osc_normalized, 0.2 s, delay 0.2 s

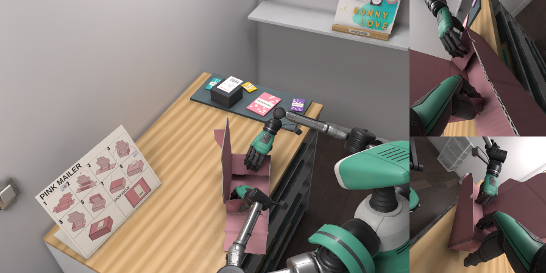R 598 -13 908, 14 24 -96, -39 90 17, 73, tips 15 -2 126, 20 86 125, 4 88 126, -12 99 122, -28 106 100. L 504 174 879, 27 28 -92, -75 66 -2, 0, tips 12 -36 125, 20 -51 126, 5 -49 124, -12 -49 121, -27 -50 109. Base. Camera -221 809 2173, 60 -41 -69, -63 -77 -8

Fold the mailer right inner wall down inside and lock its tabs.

[0.012, 0.004, -0.009, -0.007, -0.066, 0.159, -0.37, 0.001, 0.008, 0.003, -0.001, -0.006, 0.000, 0.000, -0.007, 0.001, 0.000, 0.000, 0.000, 0.000, 0.000, 0.000, 0.000, 0.000, 0.000, 0.000, 0.000, 0.000, 1.00, 0.000, 0.000, 0.000, 0.000, 0.000, 0.000, 0.000, 0.000, 0.000, 0.000, 0.000, 0.000, 0.000, 0.000, 0.000, 0.000, 0.000, 0.000]
